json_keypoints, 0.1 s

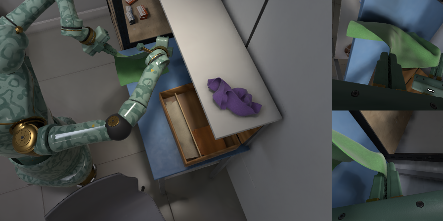R 763 -36 167, 48 68 -55, 32 45 84, 2. L 542 12 179, 54 -20 -82, 84 4 54, 2. Base. Camera 437 -703 1144, 18 35 -92, 89 -45 0
{"right": {"points": [704.5, -117.9, 232.2, 759.1, -40.8, 157.4, 766.0, -31.0, 175.7]}, "left": {"points": [477.3, 36.3, 277.5, 550.8, 12.9, 184.9, 532.4, 12.0, 173.1]}, "base": [0.0, 0.0, 0.000]}

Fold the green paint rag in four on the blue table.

{"right": {"points": [709.8, -101.2, 220.2, 761.1, -25.6, 141.6, 768.0, -15.6, 158.6]}, "left": {"points": [478.2, 50.9, 260.4, 551.7, 27.9, 167.9, 534.7, 27.3, 156.7]}, "base": [-0.2, 0.0, 0.000]}
